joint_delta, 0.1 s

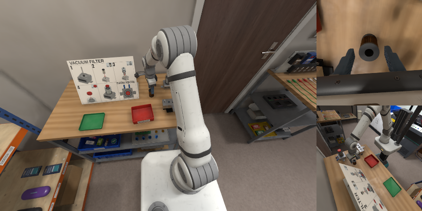R joints -15 36 95 0 49 91, 608 142 66, -1 0 -100, 97 24 -1, 58. Torso joints 483. Camera -2 143 657, 61 -5 -79, -9 -100 0

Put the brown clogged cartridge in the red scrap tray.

R500514505500480500500
